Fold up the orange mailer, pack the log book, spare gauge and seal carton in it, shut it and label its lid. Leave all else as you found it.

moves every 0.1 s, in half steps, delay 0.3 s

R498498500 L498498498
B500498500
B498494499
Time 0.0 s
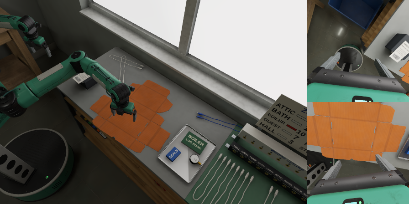C554 R468734394500600500595500469110e403693459 L326721506500600500595500468110e236678526

R498498498 B497488498
L498498496 B495481497
B493475496
B492469496
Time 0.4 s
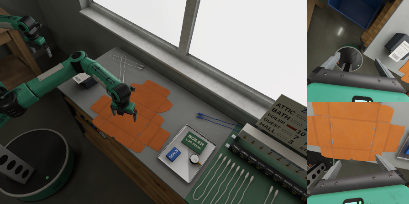C554 R469734393500600499595500469110e404693458 L327721505500600499595500467110e237678526

L498498498 B491464495
B489459494
B488455493
B487450492
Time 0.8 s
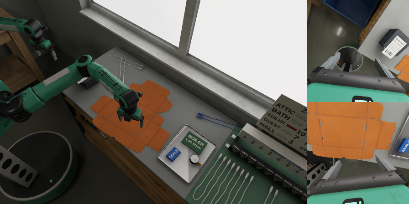C554 R480734384500600499595500468110e414693450 L339721497500600500594500466110e248678520

B485445492
B484442491
B484439491
B483436490
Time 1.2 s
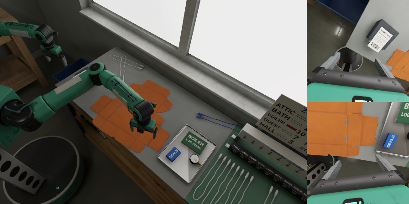C554 R498734367500600499594500465110e433693436 L360721483500600499593500464110e267678509

B483434490
B482433490
B482432490
B481431490
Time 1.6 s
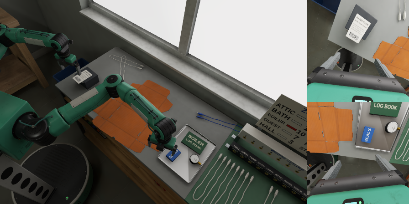C554 R520734344500600499593500463110e457693415 L386721464499600499592500461110e294678493

B482431489
B482432489
B482433490
B482435491
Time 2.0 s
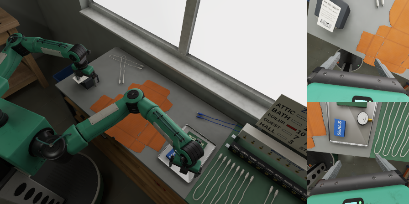C554 R545734318500600499592500460110e483693392 L414721442499600500591500459110e323678474

B483437491
B484440491
B485443491
B486447492
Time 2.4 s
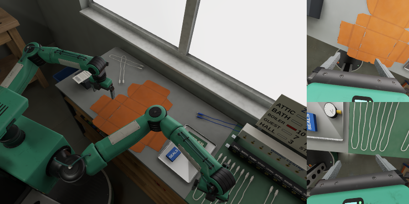C554 R568734292500600500590500457110e509693367 L441721420499600500590500456110e351678455

B487451493
B488456493
B490461494
B492467495
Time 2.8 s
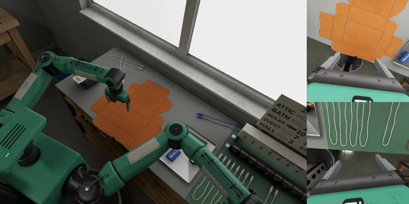C554 R586734270500600500589500455110e530693346 L463721401499600500588500453110e374678438

B493472496
B494477496
B495483497
B497490498
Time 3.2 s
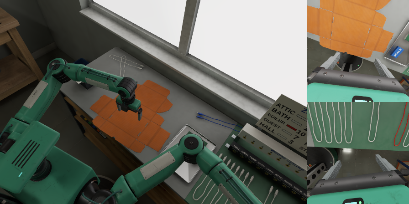C554 R598734255500600500588500453110e544693331 L477721389499600500588500452110e390678426

hold
hold
hold
hold
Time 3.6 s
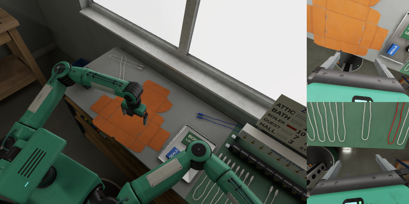C554 R603734248500600500588500452110e550693324 L483721383499600500587501451110e397678420

hold
hold
hold
hold
